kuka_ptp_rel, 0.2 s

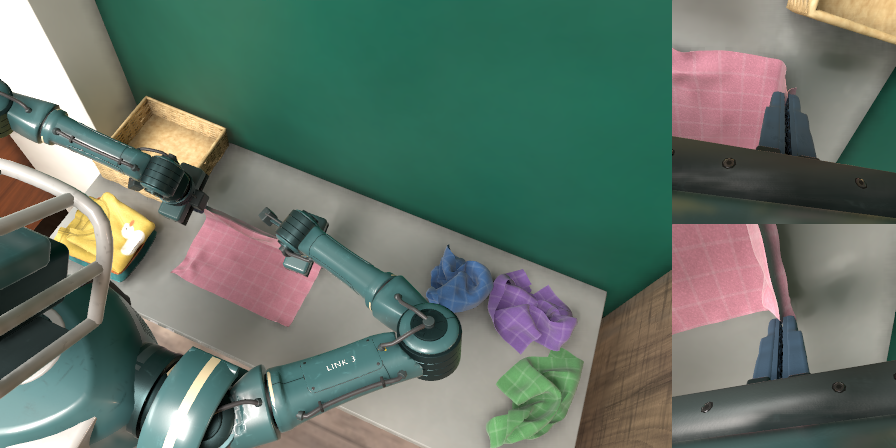R joints 100 52 -115 121 -110 67 -17, 440 -203 884, 29 0 -96, 96 2 29, 1. L joints 97 26 -110 112 72 -71 1, 444 63 884, 30 0 -95, 95 0 30, 2. Torso joints 370. Base. Camera -14 -397 1911, 46 15 -88, 39 -92 5

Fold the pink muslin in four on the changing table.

R: PTP_REL {A1 -0.47, A2 2.30, A3 -1.64, A4 6.40, A5 -6.87, A6 0.02, A7 6.11}
R: GRIP(0.0)
L: PTP_REL {A1 -0.21, A2 0.40, A3 -1.56, A4 6.22, A5 -6.23, A6 -1.22, A7 7.37}
L: GRIP(0.0)
SET_torso({t1 -4.7})
